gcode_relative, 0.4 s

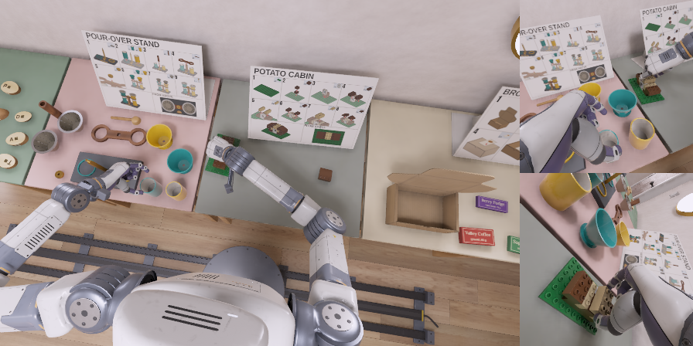R 545 125 865, 44 -6 -90, 14 99 0, 27, tips 14 18 124, 14 75 125, 6 45 63, -10 43 56, -22 42 51. L 371 352 952, 0 -49 -87, -100 1 0, 39, tips 15 -10 124, 15 -85 125, 6 -43 74, -10 -40 66, -22 -39 59. Base. Camera 198 -68 1904, 26 4 -96, 15 -99 0

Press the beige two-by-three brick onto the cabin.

T1 G91 G1 X0.2 Y0.5 Z-8.1 A0.0 B0.0 C0.0 S11.5
T1 M100 (thumb) 3.6 26.7 -12.2
T1 M100 (index) 4.3 -25.5 -14.1
T1 M100 (middle) 0.0 0.4 1.0
T1 M100 (ring) 0.1 -0.2 1.3
T1 M100 (little) 0.6 -1.0 0.9
T2 G91 G1 X0.0 Y0.0 Z0.0 A0.0 B0.0 C0.0 S39.7
